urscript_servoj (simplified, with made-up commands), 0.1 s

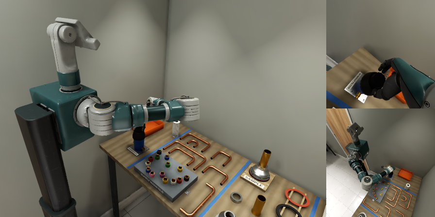R joints 89 36 -111 103 -76 36 149, 464 28 1008, -1 0 -100, 4 100 0, 56, tips 15 11 124, 23 82 126, 6 82 126, -10 40 66, -22 39 60. Torso joints 829. Base. Camera -329 -690 1711, 73 50 -47, 59 -81 5
servoj([1.5525, 0.6202, -1.9296, 1.8018, -1.3257, 0.6248, 2.5946])
rq_move(106)
set_thumb([0.015, 0.011, 0.124])
set_index([0.023, 0.082, 0.126])
set_middle([0.006, 0.082, 0.126])
set_ring([-0.010, 0.040, 0.066])
set_little([-0.022, 0.039, 0.060])
set_torso([0.829])
set_base([0.000, 0.000, 0.0000])

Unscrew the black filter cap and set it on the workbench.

rq_move(121)
set_thumb([0.015, 0.016, 0.124])
set_index([0.023, 0.077, 0.126])
set_middle([0.006, 0.077, 0.126])
set_base([0.000, 0.000, -0.0003])
